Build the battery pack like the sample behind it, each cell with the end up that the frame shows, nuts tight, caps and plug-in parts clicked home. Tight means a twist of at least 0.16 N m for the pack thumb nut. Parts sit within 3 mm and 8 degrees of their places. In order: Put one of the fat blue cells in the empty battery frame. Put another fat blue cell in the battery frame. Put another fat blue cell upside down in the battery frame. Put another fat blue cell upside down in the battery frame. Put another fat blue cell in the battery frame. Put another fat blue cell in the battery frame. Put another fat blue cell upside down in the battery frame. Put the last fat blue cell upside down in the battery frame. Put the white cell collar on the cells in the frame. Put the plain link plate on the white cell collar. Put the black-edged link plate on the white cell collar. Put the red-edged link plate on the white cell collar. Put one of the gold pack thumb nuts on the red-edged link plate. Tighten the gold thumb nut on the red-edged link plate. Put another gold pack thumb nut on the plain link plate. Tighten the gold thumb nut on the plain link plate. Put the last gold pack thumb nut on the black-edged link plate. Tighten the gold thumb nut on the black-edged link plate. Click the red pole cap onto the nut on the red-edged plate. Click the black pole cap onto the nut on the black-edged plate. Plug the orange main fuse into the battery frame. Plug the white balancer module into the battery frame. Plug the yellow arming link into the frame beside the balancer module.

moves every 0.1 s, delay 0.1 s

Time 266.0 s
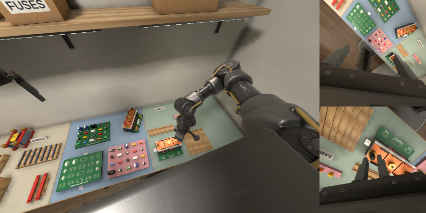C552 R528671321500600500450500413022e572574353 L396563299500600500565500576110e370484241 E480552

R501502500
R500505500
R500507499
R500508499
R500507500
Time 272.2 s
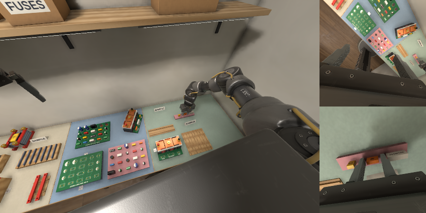C552 R551695384500600500597500525039e577579351 L396564298500600500565500576110e370485241 E480552

hold
hold
hold
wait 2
R500493499
R499485497
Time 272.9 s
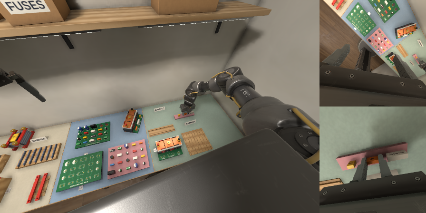C552 R551695384500600500597500525028e577579351 L396564298500600500565500576110e370485241 E480552

R492478485
R484476470e517486499
R478478459e515490498
R475480454
R474483452
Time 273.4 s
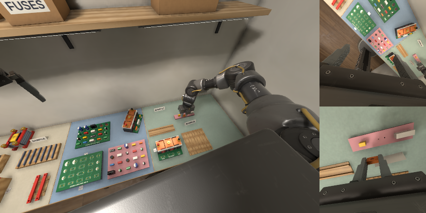C552 R544684371500600501597500525028e584573350 L396564299500600500565500576110e370485241 E480552

R472485451
R472485451
R473485451499500500500
R473485450
R473486451e471502507
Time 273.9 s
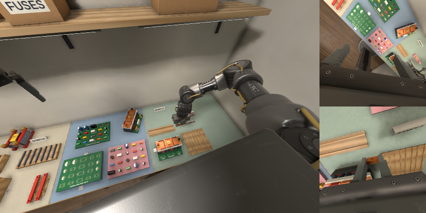C552 R529675345500600501597500525028e581572351 L396564299500600500565500576110e370485241 E480552

R473485451e462502507
R473486452e455501507
R473489451e447504504
R473494450e438505501
R473506452e437515494
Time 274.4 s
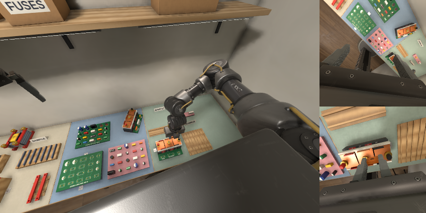C552 R515669319500600501597500525028e560573355 L396564298500600500565500576110e370485241 E480552

R475518455e443526487
R478527459
R482529466
R487524475
R492516485
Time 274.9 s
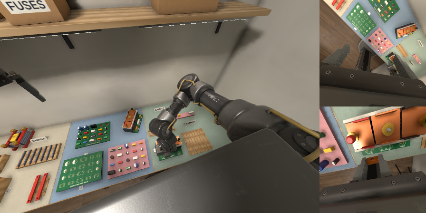C552 R503680298500600500597500525028e533586348 L396564299500600500565500576110e370485241 E480552

R497508493
hold
hold
hold
R500505503
R499511505
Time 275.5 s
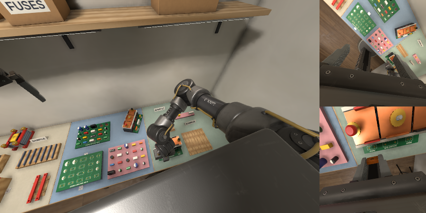C552 R502683295500600500597500525028e529591345 L396564299500600500565500576110e370485241 E480552

R499517507
R498519508
R499517506
R500514503
R500510500
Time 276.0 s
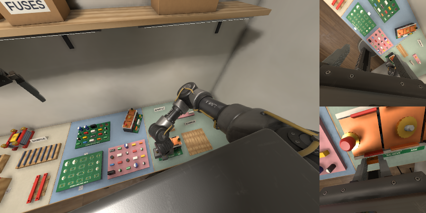C552 R501691299500600500597500525028e534596344 L396564298500600500565500576110e370485241 E480552

R500507500
R500507500
R500508500
R500509501
R500509501
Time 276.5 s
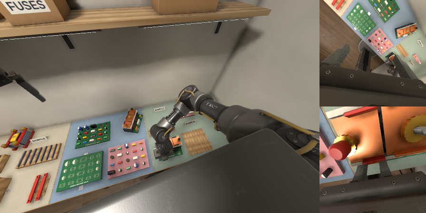C552 R501695299500600500597500525028e535599343 L396564299500600500565500576110e370485241 E480552

hold
hold
hold
R500504501
R500499501
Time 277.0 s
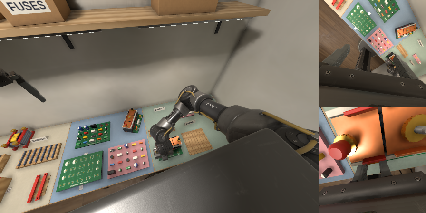C552 R501695299500600500597500525028e535599343 L396564299500600500565500576110e370485241 E480552

R500498501
hold
hold
R500498501500500500510
hold
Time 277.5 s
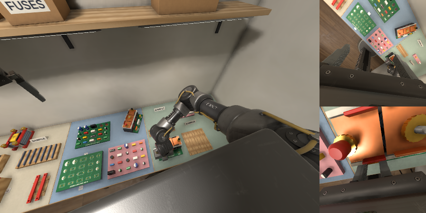C552 R501695299500600500597500525028e535599343 L396564299500600500565500576110e370484241 E480552

hold
hold
R500499500
R500494499
R500486500e494489504
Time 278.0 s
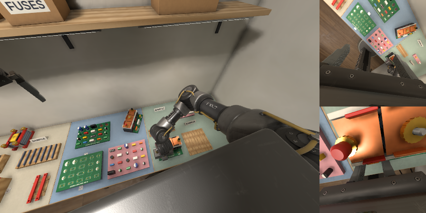C552 R501695299500600500597500525038e535598343 L396564298500600500565500576110e370485241 E480552

R501473502e492480508
R504463505e494472512
R510459514
R517461524500500500516
R524466532
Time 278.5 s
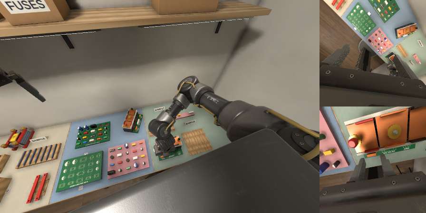C552 R503680301500600500597500525038e534587348 L396564299500600500565500576110e370485241 E480552

R528475537
R530487541
R530498543
R530505543e553488499
R531508542
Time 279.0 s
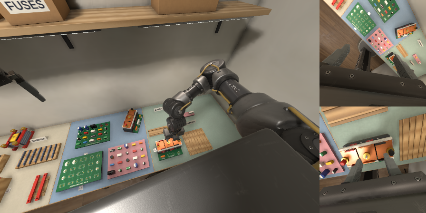C552 R517669321500600500597500525054e560573355 L396564298500600500565500576110e370485241 E480552

R531509543
R531510544
R530510543
R530510543
R531510543
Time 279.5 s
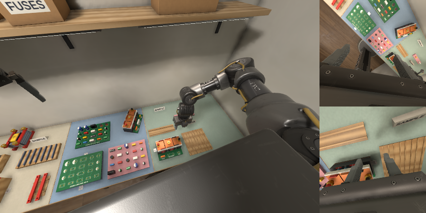C552 R533674344500600500597500525054e583569351 L396564299500600500565500576110e370485241 E480552

R531510543
R530510543e511497496
R530510543
R530510543
R530510542
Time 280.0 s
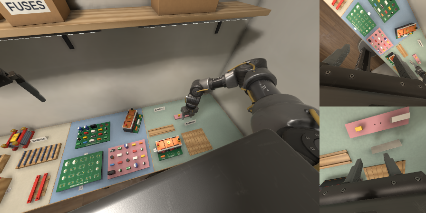C552 R550680367500600500597500525054e591569348 L396564299500600500565500576110e370485241 E480552

R529509540
R525508534
R518506525
R510503516
R505501507
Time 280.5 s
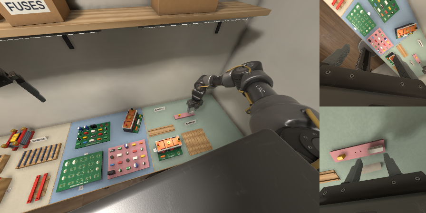C552 R563684385499600500597501525054e589572348 L396564298500600500565500576110e370485241 E480552

R502500502
hold
hold
R500507499
R500514499
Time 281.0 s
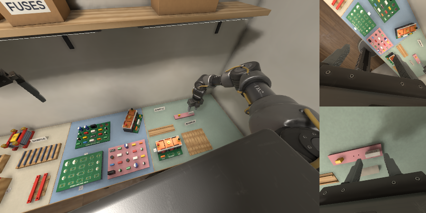C552 R565685388500600500597500525054e589572349 L396564299500600500565500576110e370485241 E480552

R500518499
R499519500
R500518500
R500513500
R500507500
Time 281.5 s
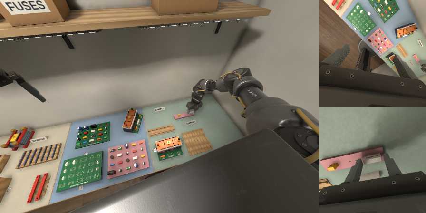C552 R565694387500600500597500525054e585579348 L396564298500600500565500576110e370485241 E480552

hold
hold
R500499500500500500460
R500499500500500500460
R500500500500500500460
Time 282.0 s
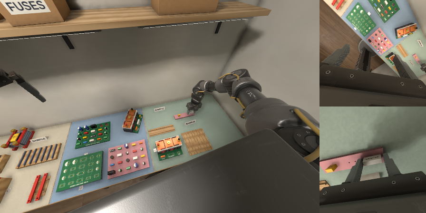C552 R565695387500600500597500525045e584581348 L396564299500600500565500576110e370485241 E480552

R500500500500500499490
R500500500500500500490
R500500500500500500490
hold
hold
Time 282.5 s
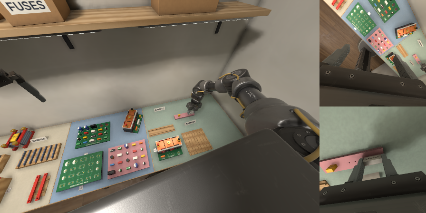C552 R565695387500600500597500525043e584581348 L396564299500600500565500576110e370485241 E480552

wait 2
R500494500
R499487497
R493480487
R486477475e517478500
R481477465
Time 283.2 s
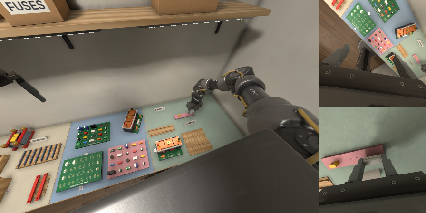C552 R564690385500600500597500525043e587576348 L396564298500600500565500576110e370485241 E480552

R477480458
R475482455
R475483455
R475484455
R475484454
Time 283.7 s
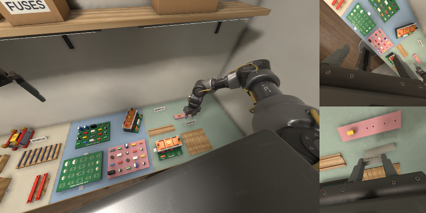C552 R552680364500600501597500525043e594569347 L396564299500600500565500576110e370485241 E480552

R475484455
R475483455e486496507
R475483455e478497509
R475484454e472500510
R476485455e467501511
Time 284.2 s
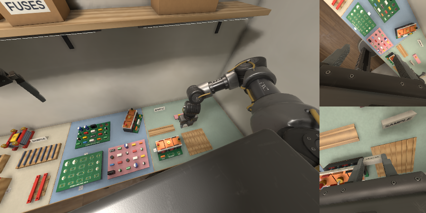C552 R539671340500600501597500525043e589567350 L396564299500600500565500576110e370485241 E480552

R475486455e458503511
R475494455e449508510
R475503454
R477516457
R479526462
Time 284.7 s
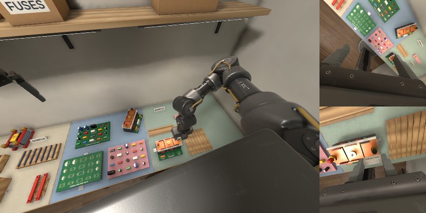C552 R525666316500600500597500525043e565571355 L396564299500600500565500576110e370485241 E480552

R482532466
R485530472
R490523480
R494515488
R497508495
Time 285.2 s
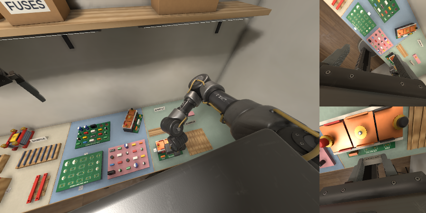C552 R517680300500600500597500525043e546589349 L396564299500600500565500576110e370485241 E480552

hold
hold
hold
hold
R500505502
R499511504
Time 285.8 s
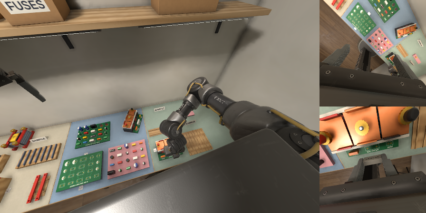C552 R516682299500600500597500525043e545591348 L396564299500600500565500576110e370485241 E480552

R499517507
R499519508
R500517505
R500514502
R500510500
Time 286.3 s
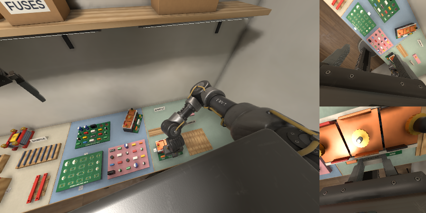C552 R515691302500600500597500525043e550596347 L396564298500600500565500576110e370485241 E480552

R500507500
R500507500
R500508500
R500508500
R501509500
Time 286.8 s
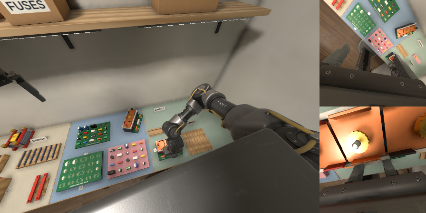C552 R515695302500600500597500525043e552598345 L396564299500600500565500576110e370485241 E480552

hold
hold
hold
hold
R501504500
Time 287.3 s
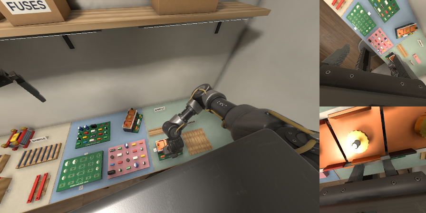C552 R515695302500600500597500525043e552599346 L396564299500600500565500576110e370485241 E480552

R501499501e495497501
R501498501
hold
hold
R501498500500500499510
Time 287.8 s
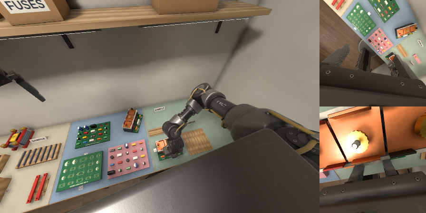C552 R515695302500600500597500525043e551598346 L396564299500600500565500576110e370484241 E480552

hold
hold
hold
R500499500
R500493500
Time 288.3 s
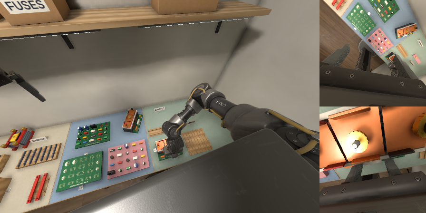C552 R515694302500600500597500525053e551598346 L396564299500600500565500576110e370484241 E480552

R500485500
R500471503
R502459508
R505455519
R508457530500501500475
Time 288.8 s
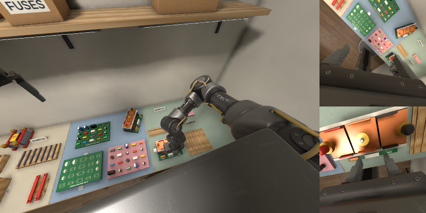C552 R516680304500600500597500526053e549590350 L396564298500600500565500576110e370485241 E480552

R513469542e536458513
R515483549e545467507
R516498553e546480501
R516508554e541490497
R515514554
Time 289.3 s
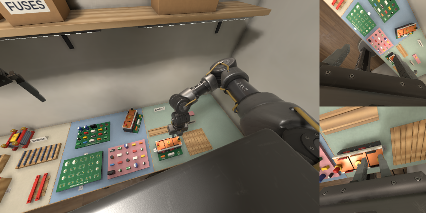C552 R523670328500600500597500525028e567571355 L396564299500600500565500576110e370484241 E480552

R515514554
R515514553
R516514553
R516514553
R515514553
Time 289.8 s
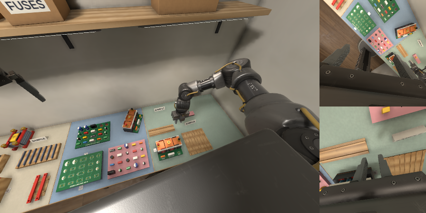C552 R531678357500600499597500525028e579571352 L396564299500600500565500576110e370485241 E480552

R514513550e493502501
R513512545e489503502
R509509534
R506506521
R503502510
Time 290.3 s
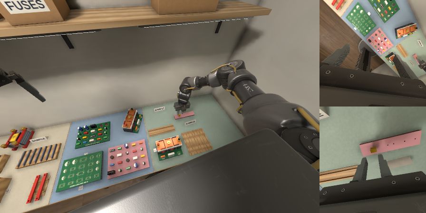C552 R538684379500600499597500525028e576573353 L396564298500600500565500576110e370485240 E480552

hold
hold
hold
R500506500
R500513500
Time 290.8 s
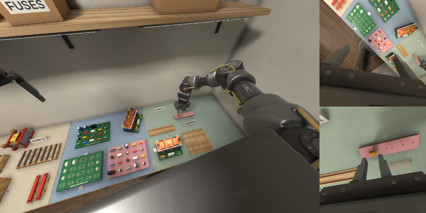C552 R538684380500600500597500525028e575573353 L396564299500600500565500576110e370485241 E480552

R500519499
R499520500
R499518499
R500513500
R500507500
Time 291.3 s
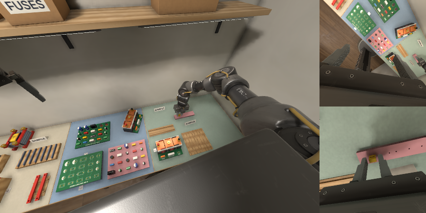C552 R538693380500600500597500524028e571580352 L396564298500600500565500576110e370485241 E480552

hold
hold
R500499500500500500472
hold
hold
hold
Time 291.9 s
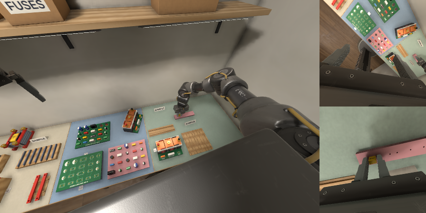C552 R538695380500600500597500525018e570581352 L396564299500600500565500576110e370485241 E480552

hold
hold
R500494500
R500487497
R498480485
R497476470
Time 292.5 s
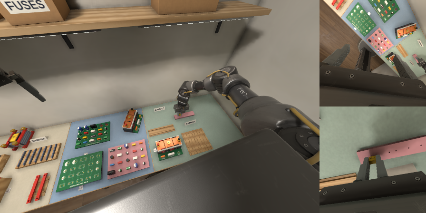C552 R538691379500600500597500525017e572579352 L396564298500600500565500576110e370485240 E480552

R496476459
R495478452e520485498
R495479450e514487499
R495479449
R494479450
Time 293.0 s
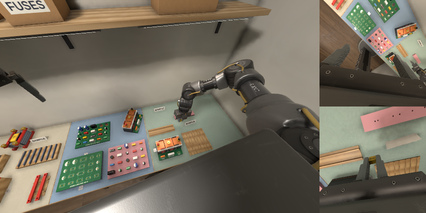C552 R535679357500600501597500525017e582571351 L396564299500600500565500576110e370484241 E480552

R494479450
R494479449
R495480449
R495483448e479499506
R494489449e470504507
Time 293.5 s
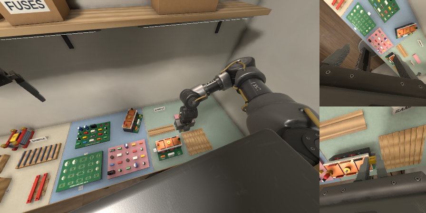C552 R532668330500600501597500524017e582569352 L396564299500600500565500576110e370484241 E480552

R494505451e466519504
R495522455e467534498
R496532463e474541493
R498533471e483538490
R499526481
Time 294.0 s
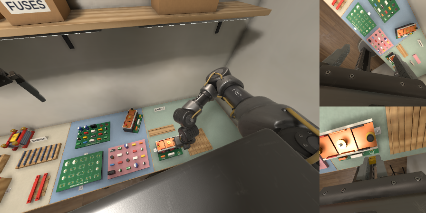C552 R530676307501600500597500525017e566581352 L396564298500600500565500576110e370484241 E480552

R499518487
R499509494
hold
hold
hold
